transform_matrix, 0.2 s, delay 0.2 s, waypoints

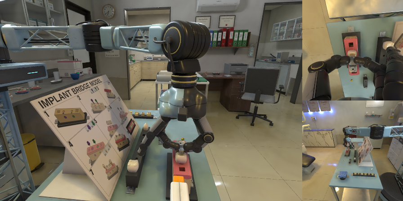R 903 -92 968, 1 -1 -100, -100 1 -1, 7, tips 0 -18 158, 30 104 172, 0 12 160, -30 106 171. Camera 916 -481 1224, -23 93 -29, 97 23 -1
matrix: -0.011 -1.000 0.006 0.903 -1.000 0.010 -0.007 -0.092 0.006 -0.006 -1.000 0.968; gripper: 0.007; thumb: 0.000 -0.018 0.158; index: 0.030 0.104 0.172; middle: 0.000 0.012 0.160; ring: -0.030 0.106 0.171

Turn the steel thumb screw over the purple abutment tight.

matrix: 0.075 -0.997 0.001 0.903 -0.997 -0.075 -0.004 -0.092 0.004 -0.001 -1.000 0.966; gripper: 0.010; thumb: 0.000 -0.019 0.158; middle: 0.000 0.013 0.160
